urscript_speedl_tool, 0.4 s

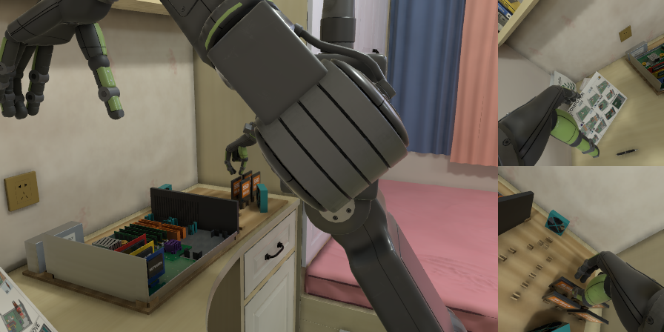R -46 395 1475, -1 100 -1, -89 0 45, 15, tips 15 32 124, 23 62 125, 6 62 125, -10 40 66, -21 39 60. L -207 57 500, 0 100 2, 96 0 -27, 96, tips 15 12 123, 21 -106 124, 4 -106 125, -13 -107 122, -28 -104 102. Base. Camera 531, 0 25 97, 100 1 0

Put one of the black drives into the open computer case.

speedl(in_tool([0.005, 0.000, 0.001, 0.00, 0.00, 0.00]), a=5) # right
rq_move(216) # right
set_thumb([0.000, 0.000, 0.000]) # right
set_index([0.000, 0.000, 0.000]) # right
set_middle([0.000, 0.000, 0.000]) # right
set_ring([0.000, 0.000, 0.000]) # right
set_little([0.000, 0.000, 0.000]) # right
speedl(in_tool([0.000, 0.000, 0.000, 0.00, 0.00, 0.00]), a=5) # left
rq_move(0) # left
set_thumb([0.000, 0.000, 0.000]) # left
set_index([0.000, 0.000, 0.000]) # left
set_middle([0.000, 0.000, 0.000]) # left
set_ring([0.000, 0.000, 0.000]) # left
set_little([0.000, 0.000, 0.000]) # left
set_base([0.000, 0.000, 0.000])
